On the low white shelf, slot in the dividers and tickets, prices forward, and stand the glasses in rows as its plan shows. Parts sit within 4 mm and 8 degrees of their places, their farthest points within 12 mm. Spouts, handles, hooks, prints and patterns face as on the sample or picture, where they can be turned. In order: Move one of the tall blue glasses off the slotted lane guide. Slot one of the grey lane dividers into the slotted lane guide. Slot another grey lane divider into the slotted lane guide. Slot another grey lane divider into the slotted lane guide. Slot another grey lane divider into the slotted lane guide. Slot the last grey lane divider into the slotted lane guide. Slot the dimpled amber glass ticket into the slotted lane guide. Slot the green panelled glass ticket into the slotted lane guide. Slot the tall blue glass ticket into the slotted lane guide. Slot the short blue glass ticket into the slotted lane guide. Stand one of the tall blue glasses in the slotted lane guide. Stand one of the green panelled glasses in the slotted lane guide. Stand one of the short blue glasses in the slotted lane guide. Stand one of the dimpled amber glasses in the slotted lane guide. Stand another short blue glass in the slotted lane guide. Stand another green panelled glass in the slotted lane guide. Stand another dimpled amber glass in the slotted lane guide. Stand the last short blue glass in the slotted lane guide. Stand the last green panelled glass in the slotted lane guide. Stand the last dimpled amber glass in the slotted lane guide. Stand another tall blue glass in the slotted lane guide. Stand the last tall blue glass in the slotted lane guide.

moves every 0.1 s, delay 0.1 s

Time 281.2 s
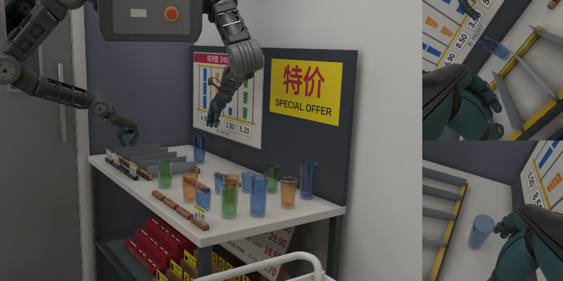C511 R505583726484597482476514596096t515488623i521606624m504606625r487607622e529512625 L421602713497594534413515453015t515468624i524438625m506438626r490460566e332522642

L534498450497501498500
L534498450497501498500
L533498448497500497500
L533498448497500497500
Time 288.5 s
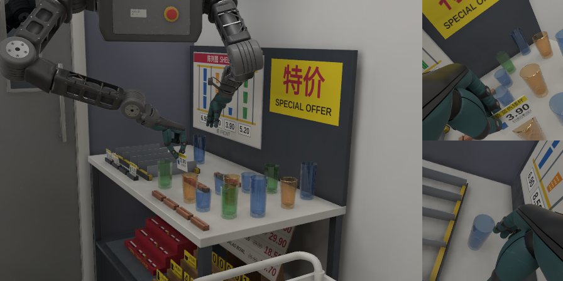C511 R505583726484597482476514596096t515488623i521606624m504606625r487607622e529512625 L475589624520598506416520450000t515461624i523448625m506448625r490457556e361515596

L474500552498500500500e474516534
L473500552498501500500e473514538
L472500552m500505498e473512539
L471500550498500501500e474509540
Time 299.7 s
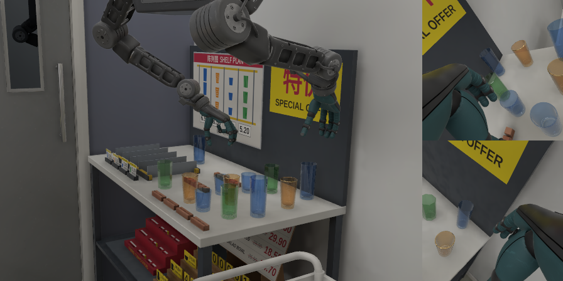C511 R577563580476597503566514574096t515488623i521606624m504606625r487607622e507492503 L510587663508600496403509524064t515493624i523414625m506413625r490460566e411492688

L487500557500480502500
L488500558500480502500
L487501558500479502500
L487501558500479502500
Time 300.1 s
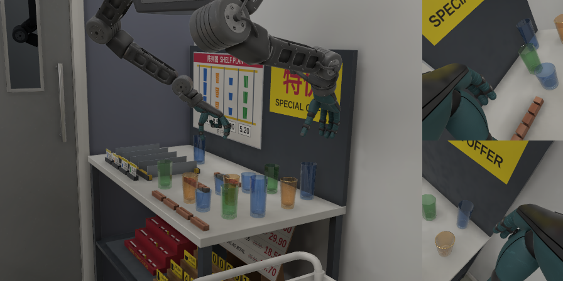C511 R577563580476597503566514574096t515488623i521606624m504606625r487607622e507492503 L504587686507600497400507496068t515495624i523412625m506412625r490460566e405488688

L487502557500480502500
L488501557500480502500
L488501557500480502500
L488502557500480502500
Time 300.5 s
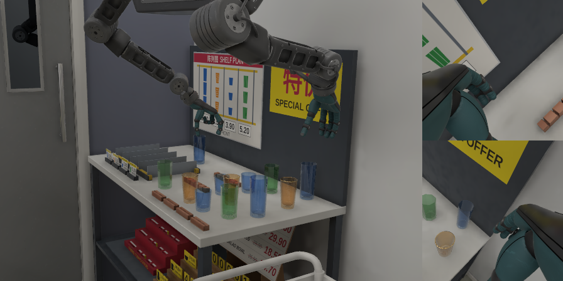C511 R577563580476597503566514574096t515488623i521606624m504606625r487607622e507492503 L499587709504600498405504468068t515495624i523412625m506412625r490460566e403487687

L488503558500480502500
L488504558500479502500
L488506557501480502500
L488509553501481502500
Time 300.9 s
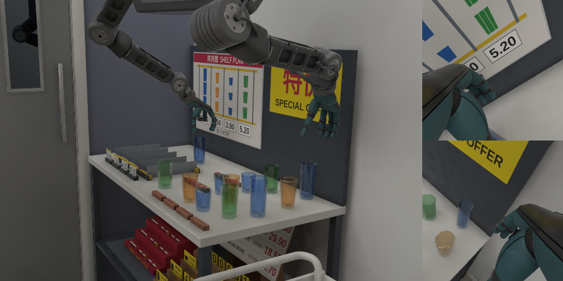C511 R577563580476597503566514574096t515488623i521606624m504606625r487607622e507492503 L494589732502600499418501443068t515495624i523412625m506412625r490460566e405489687

L491511542500485502500
L494512528500490501500
L497509513
L499504504501498500500
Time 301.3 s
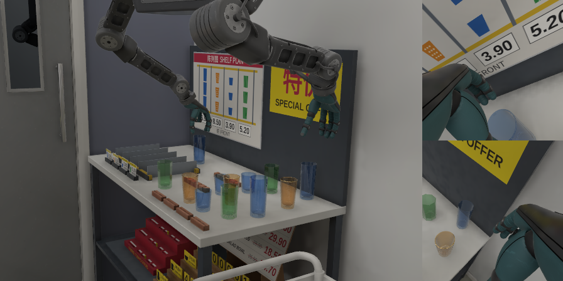C511 R577563580476597503566514574096t515488623i521606624m504606625r487607622e507492503 L491593747500600499429499429068t515495624i523412625m506412625r490460566e412494688

hold
hold
hold
L500509499500501501500
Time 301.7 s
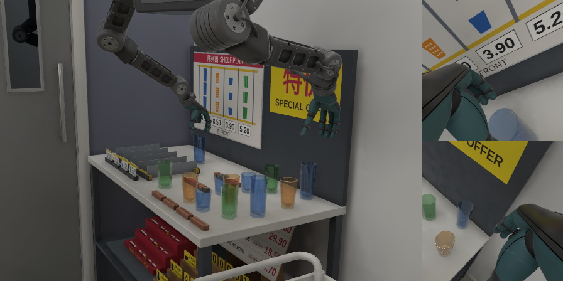C511 R577563580476597503566514574096t515488623i521606624m504606625r487607622e507492503 L490593748500600500430500428068t515495624i523412625m506412625r490460566e412495687

L500518498
L500523498
L500521500
L500513501
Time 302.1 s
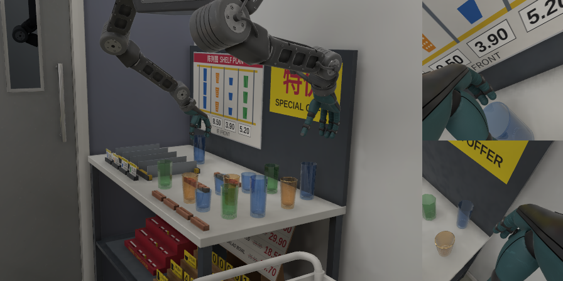C511 R577563580476597503566514574096t515488623i521606624m504606625r487607622e507492503 L490600747500600499430499429068t515495624i523412625m506412625r490460566e415497686

hold
hold
Lt500494500i500505500m500505500
hold
Lt500494500i500505500m500505500
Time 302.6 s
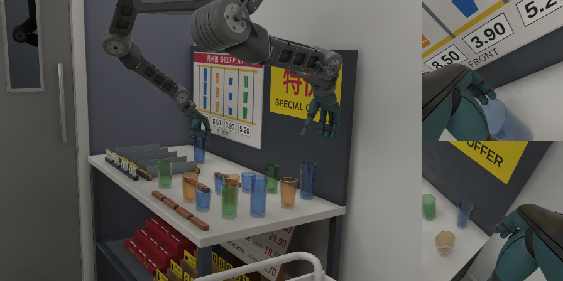C511 R577563580476597503566514574096t515488623i521606624m504606625r487607622e507492503 L490602747500600500430499429066t515494624i523413625m506413625r490460566e418499686

Lt500495500i500505500m500505500
Lt500496500i500505500m500505500
Lt500496500i500505500m500505500
Lt500496500i500505500m500505500
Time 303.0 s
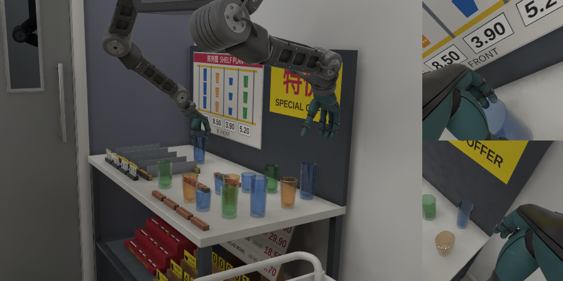C511 R577563580476597503566514574096t515488623i521606624m504606625r487607622e507492503 L490602747500600500430499429052t515487624i523420625m506420625r490460566e418499686

Lt500496500i500505500m500505500
Lt500499500i501500500m501500500
Lt500492499i500502500m500502499r500500499
Lt501485498i499505499m500505498r500500497
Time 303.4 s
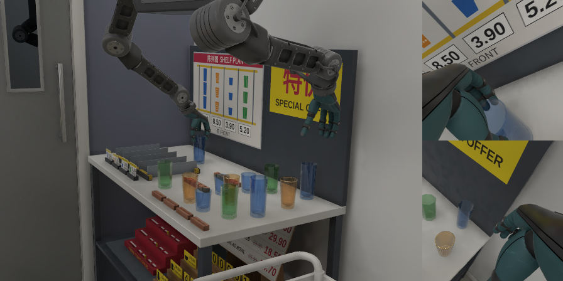C511 R577563580476597503566514574096t515488623i521606624m504606625r487607622e507492503 L490602747499600500430499429048t515486624i524424625m506423626r490460566e417499686

Lt501482497i499508499m500508498
L500499500r500500497
L500492500t501483497i499510499m500510498r500500497
L500485500
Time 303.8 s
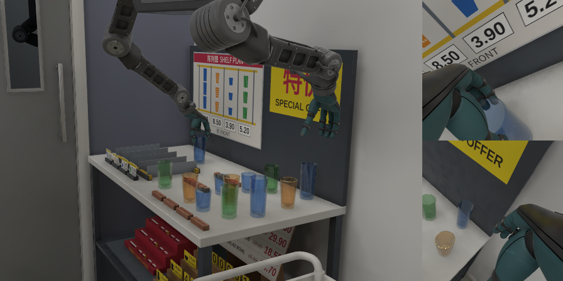C511 R577563580476597503566514574096t515488623i521606624m504606625r487607622e507492503 L490602747499600500430499429045t515483624i524423625m506423625r490460563e417499686

L500481501r500500497
L501482500
L501488500r500499497
L500495500
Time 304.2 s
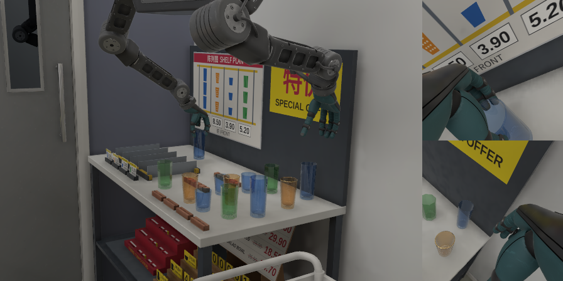C511 R577563580476597503566514574096t515488623i521606624m504606625r487607622e507492503 L490596747499600500430499429045t515484624i524424626m506423625r490460559e414496687

hold
Lr500499499
hold
hold
